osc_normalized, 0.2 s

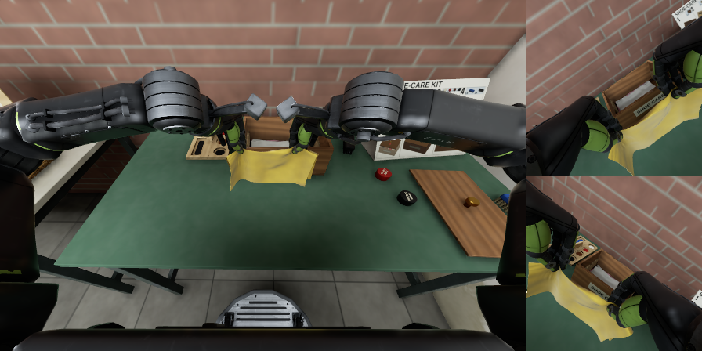R 442 -83 240, 12 15 -98, 98 12 14, 0, tips 16 44 122, 20 58 125, 4 56 125, -13 52 122, -28 54 109. L 446 56 243, 12 -16 -98, -98 11 -14, 0, tips 15 -39 124, 21 -50 126, 4 -47 125, -13 -47 122, -28 -49 109. Base. Head 0 49. Camera 100 -2 529, 66 0 -75, 0 -100 0

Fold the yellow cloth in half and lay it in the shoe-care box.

[0.002, -0.001, -0.001, 0.000, 0.000, 0.000, 1.00, 0.000, 0.000, 0.000, 0.000, 0.000, 0.000, 0.000, 0.000, 0.000, 0.000, 0.000, 0.000, 0.000, 0.000, 0.000, 0.002, -0.001, -0.001, 0.000, 0.000, 0.000, 1.00, 0.000, 0.000, 0.000, 0.000, 0.000, 0.000, 0.000, 0.000, 0.000, 0.000, 0.000, 0.000, 0.000, 0.000, 0.000, -0.002, -0.255, -0.003, 0.000, 0.000]
